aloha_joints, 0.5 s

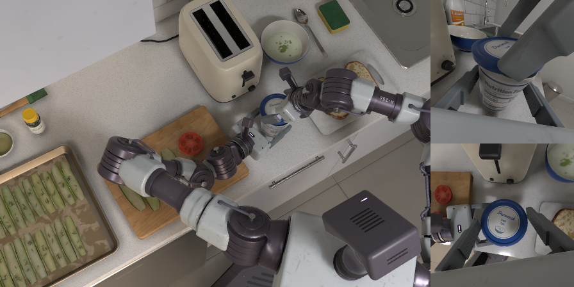R joints 101 -7 -91 87 -66 -3 -59, 487 207 133, 19 39 -90, 90 -43 0, 95. L joints 61 71 -121 131 45 -19 -130, 485 200 65, 83 -51 -23, -52 -86 0, 82. Torso joints 750. Camera -195 251 1551, 35 6 -93, 25 -97 3
[1.067, 1.231, -2.104, 2.280, 0.778, -0.326, -2.273, 0.79, 1.762, -0.114, -1.580, 1.523, -1.157, -0.045, -1.032, 0.92, 0.750]

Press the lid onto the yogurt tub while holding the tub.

[1.067, 1.231, -2.104, 2.280, 0.776, -0.328, -2.276, 0.73, 1.747, -0.083, -1.578, 1.569, -1.148, -0.066, -1.022, 0.85, 0.749]
